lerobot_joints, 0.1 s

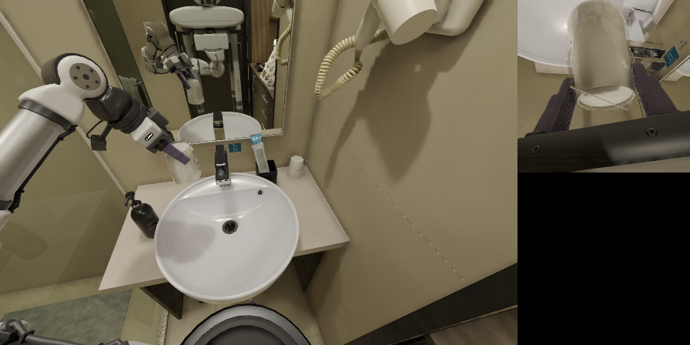R joints -81 96 60 105 60 91 28, 676 128 363, 25 -43 -87, 87 50 0, 61. Torso joints 650. Base. Camera 253 -13 649, 74 -12 -67, -16 -99 0
{"j1.pos": -80.9, "j2.pos": 96.0, "j3.pos": 60.1, "j4.pos": 104.6, "j5.pos": 60.4, "j6.pos": 90.7, "j7.pos": 27.6, "grip.pos": 55, "t1.pos": 650.5, "forward.pos": 0.0, "left.pos": 0.0, "turn_left.pos": 0.0}

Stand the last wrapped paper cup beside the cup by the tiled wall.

{"j1.pos": -75.0, "j2.pos": 98.1, "j3.pos": 61.5, "j4.pos": 104.8, "j5.pos": 61.5, "j6.pos": 86.8, "j7.pos": 22.3, "grip.pos": 53, "t1.pos": 650.4, "forward.pos": -0.1, "left.pos": 0.0, "turn_left.pos": 0.0}
